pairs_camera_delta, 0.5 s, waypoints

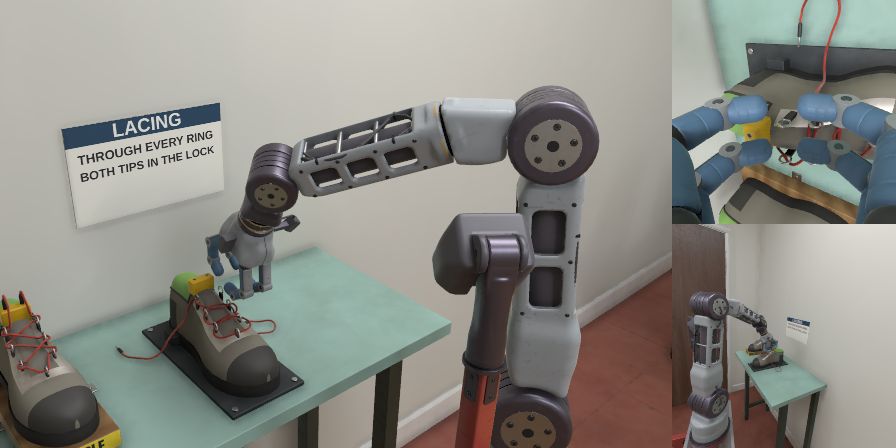R -176 94 1121, -35 64 69, 56 73 -39, 19, tips 18 -18 130, 18 17 130, -18 17 130, -18 -17 130. Base. Camera 697, 2 -91 -41

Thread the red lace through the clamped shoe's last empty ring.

position x=+29 y=+22 z=+98 rotation rx=-19.4 ry=+10.1 rz=-13.9 grip=+1 thumb thumb_x=+0 thumb_y=+0 thumb_z=+0 index index_x=+0 index_y=+1 index_z=+1 middle middle_x=+0 middle_y=+1 middle_z=+1 ring ring_x=+0 ring_y=-1 ring_z=+1 | base forward=-1 left=+0 turn_left=+0.0
